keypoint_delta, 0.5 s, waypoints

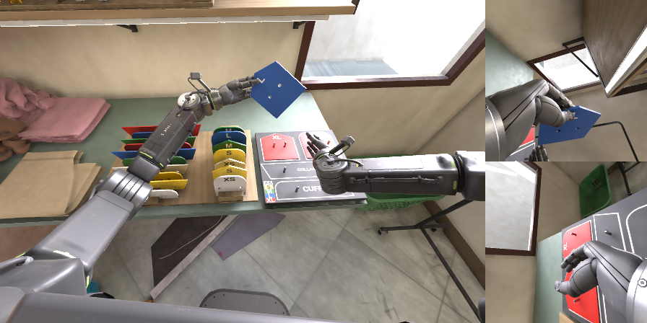R 225 430 449, -38 1 92, 70 66 28, 24, tips 12 21 104, 17 57 106, 4 58 105, -11 58 102, -23 60 91. L 38 282 524, 90 -38 -23, -34 -26 -90, 0, tips 12 -34 104, 21 -43 106, 5 -45 105, -8 -36 47, -18 -35 43. Base. Head 4 51. Camera 582, 0 78 63, 100 0 0

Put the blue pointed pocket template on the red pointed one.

R504494529427441410423408460t500500501i500500500l500500500 L500500500500500500500500500t507463477i493520490m499516491r500500500l500500500 B500500500 E501500
